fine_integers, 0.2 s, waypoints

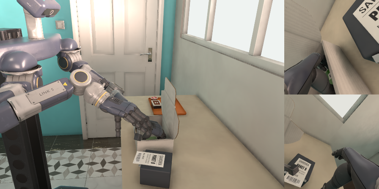R 489 -299 231, 33 -7 -94, 92 -20 34, 96, tips 15 -12 123, 21 106 124, 4 106 125, -13 107 122, -28 104 102. L 554 -51 26, -7 37 -93, -98 -19 0, 57, tips 15 -9 125, 21 -81 125, 4 -80 126, -12 -79 121, -28 -77 109. Base. Camera 557 -915 599, -6 93 -36, 100 7 2
48895,-29899,23058,22192,17970,3138,9600,1498,-1204,12307,2110,10571,12422,397,10638,12531,-1252,10673,12161,-2813,10439,10221,55413,-5088,2596,-22104,18211,4248,5711,1473,-853,12467,2126,-8094,12532,421,-8033,12588,-1201,-7898,12117,-2795,-7739,10911,0,0,0

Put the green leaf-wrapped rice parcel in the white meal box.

48871,-29912,23079,22185,17968,3130,9600,1492,-1200,12307,2112,10562,12425,393,10631,12533,-1256,10666,12164,-2816,10434,10224,55390,-5087,2569,-22114,18231,4259,6479,1473,-453,12467,2126,-8594,12532,421,-8533,12588,-1201,-8298,12116,-2795,-8239,10911,-2,-5,1
